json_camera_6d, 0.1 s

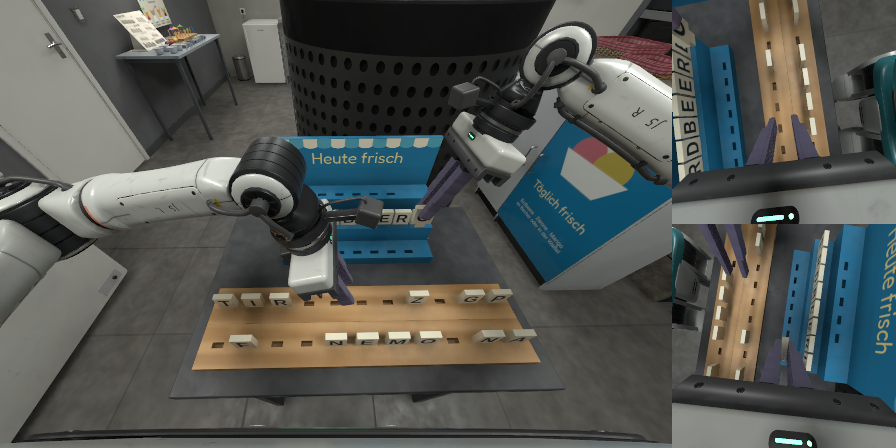R 178 -28 445, -31 65 70, -2 -74 68, 11. L 17 117 403, 31 62 72, 2 75 -66, 28. Base. Head 0 48. Camera 1353, 0 -67 -74
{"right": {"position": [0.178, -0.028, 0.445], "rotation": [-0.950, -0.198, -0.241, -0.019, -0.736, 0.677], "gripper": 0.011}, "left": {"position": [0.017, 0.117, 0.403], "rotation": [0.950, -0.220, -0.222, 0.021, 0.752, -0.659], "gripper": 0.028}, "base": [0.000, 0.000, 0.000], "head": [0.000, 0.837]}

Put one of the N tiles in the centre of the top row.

{"right": {"position": [0.158, -0.075, 0.461], "rotation": [-0.951, -0.195, -0.240, -0.016, -0.744, 0.668], "gripper": 0.000}, "left": {"position": [0.004, 0.166, 0.388], "rotation": [0.951, -0.219, -0.219, 0.017, 0.744, -0.667], "gripper": 0.028}, "base": [0.000, 0.000, 0.000], "head": [-0.001, 0.837]}
